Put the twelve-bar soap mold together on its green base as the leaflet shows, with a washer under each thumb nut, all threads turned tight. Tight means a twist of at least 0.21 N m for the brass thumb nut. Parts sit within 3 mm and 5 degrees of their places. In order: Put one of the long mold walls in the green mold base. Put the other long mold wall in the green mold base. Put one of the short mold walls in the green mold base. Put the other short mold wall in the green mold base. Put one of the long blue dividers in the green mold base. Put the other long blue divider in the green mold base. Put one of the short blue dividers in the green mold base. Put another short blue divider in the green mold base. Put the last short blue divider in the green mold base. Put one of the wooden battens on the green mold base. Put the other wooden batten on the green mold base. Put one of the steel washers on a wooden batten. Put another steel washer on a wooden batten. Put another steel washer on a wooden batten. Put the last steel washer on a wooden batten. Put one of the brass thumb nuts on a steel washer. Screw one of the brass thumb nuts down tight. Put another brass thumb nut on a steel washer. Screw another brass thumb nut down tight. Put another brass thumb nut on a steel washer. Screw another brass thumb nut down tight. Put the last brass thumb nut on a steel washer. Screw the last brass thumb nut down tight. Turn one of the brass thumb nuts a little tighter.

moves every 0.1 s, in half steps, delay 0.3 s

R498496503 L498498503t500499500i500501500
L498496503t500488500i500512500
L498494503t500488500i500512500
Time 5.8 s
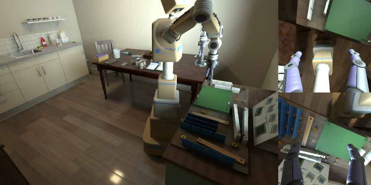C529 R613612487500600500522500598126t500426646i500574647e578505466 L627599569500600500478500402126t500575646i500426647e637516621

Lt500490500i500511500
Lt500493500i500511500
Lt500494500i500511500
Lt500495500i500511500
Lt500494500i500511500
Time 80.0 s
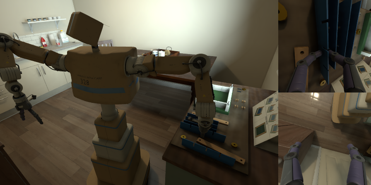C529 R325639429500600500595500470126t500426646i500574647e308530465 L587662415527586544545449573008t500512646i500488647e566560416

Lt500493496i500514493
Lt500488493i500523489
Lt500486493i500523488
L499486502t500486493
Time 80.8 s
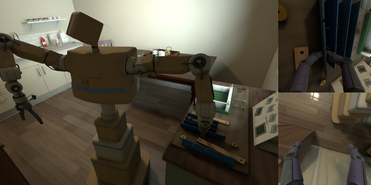C529 R325639429500600500595500470126t500426646i500574647e308530465 L587661415527586544546449573000t500508645i500493646e566557416

L499436504
L501436513496514502500
L505442532490536508500
L505456549485552514500
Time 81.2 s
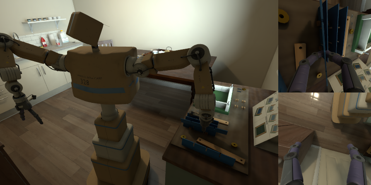C529 R325639429500600500595500470126t500426646i500574647e308530465 L587649415527586543546449573000t500508645i500493646e563545417

L505476557485560519500
L507490558487564523500
L508494559490566522500
L509496557491566523500
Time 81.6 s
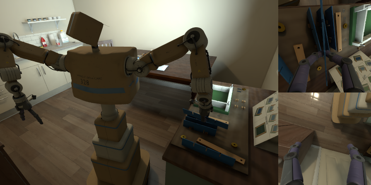C529 R325639429500600500595500470126t500426646i500574647e308530465 L588639421531591528568458560000t500508645i500493646e559527432

L508496556493566524500
L511496556498566525500
L509496557500566524500
L509496554503566524500
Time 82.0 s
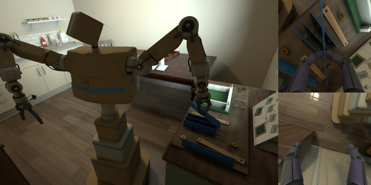C529 R325639429500600500595500470126t500426646i500574647e308530465 L590639432524597507594475524000t500508645i500493646e557522451

L510496553506566523500
L511498548509562523500
L509498540508550517500
L505496528507532512500
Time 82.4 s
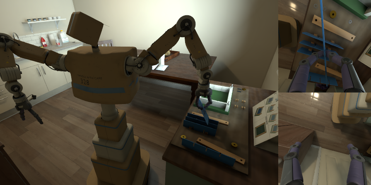C529 R325639429500600500595500470126t500426646i500574647e308530465 L592639443508600500597493476000t500508645i500493646e556522456

L502496516505516503500
hold
hold
hold
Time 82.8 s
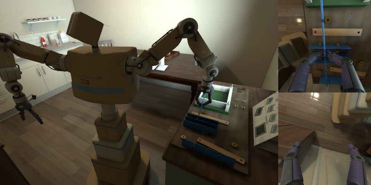C529 R325639429500600500595500470126t500426646i500574647e308530465 L593639450497600505585505448000t500508645i500493646e558524453

B498501500
B490503500
B479506500
B467509500
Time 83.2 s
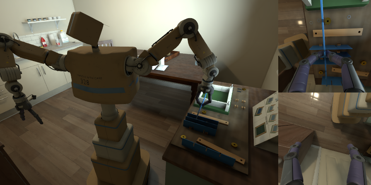C529 R325639429500600500595500470126t500426646i500574647e308530465 L593639450497600505584505447000t500508645i500493646e558524453

B457513500
B449515500
L501498498499500502500 B442517500
L500498500 B438518500
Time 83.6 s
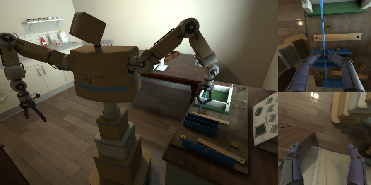C529 R331639438500600500595500470126t500426646i500574647e315530477 L599638459497600505584505447000t500508645i500493646e565524465

B435519500
B435519501
B437519501
B440518500
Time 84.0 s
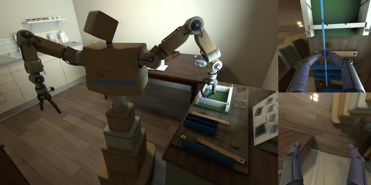C529 R345639460500600500595500470126t500426646i500574647e330530498 L613639481497600505584505447000t500508645i500493646e580524487

B446516500
B453513500
B464511500
B475508500
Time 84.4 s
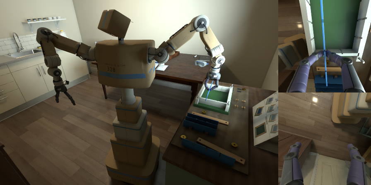C529 R361639482500600500595500470126t500426646i500574647e345530520 L628639504497600505584506447000t500508645i500493646e595524508

B487504500
hold
hold
hold
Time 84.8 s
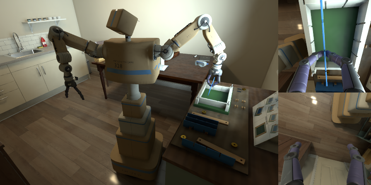C529 R369639495500600500595500470126t500426646i500574647e352530530 L637639516496600505584505447000t500508645i500493646e601524519

hold
hold
hold
hold
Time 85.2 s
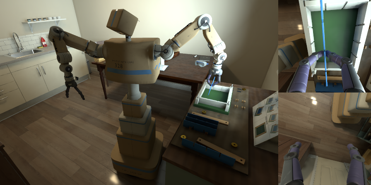C529 R369639494500600500595500470126t500426646i500574647e352530530 L636639516497600505584505447000t500508645i500493646e601524519

hold
L505500496
L510504492501502498500
L509506494
L503506499
